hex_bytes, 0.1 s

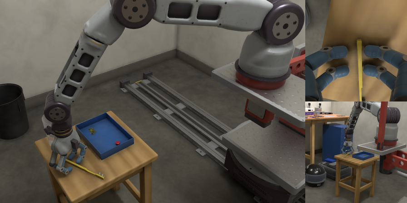R -284 788 740, 0 100 0, 51 0 86, 24, tips 19 -20 130, 18 20 131, -18 19 131, -18 -20 130. Camera 1255, 0 57 82, 100 0 0

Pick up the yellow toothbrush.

7FE7F9828800800800D09800800800800800800800800800800800800
